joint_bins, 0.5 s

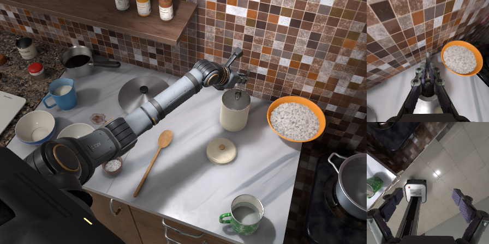R joints 55 0 60 0 -115 0, 641 -216 295, 0 0 -100, 0 -100 0, 106. L joints 31 33 64 27 -48 2, 706 520 236, 74 20 -64, 27 -96 1, 7. Torso joints 900. Camera 191 -196 1179, 22 54 -81, 91 -41 -3

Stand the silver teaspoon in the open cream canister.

128 128 129 128 128 128 255 139 110 63 133 180 98 17 128
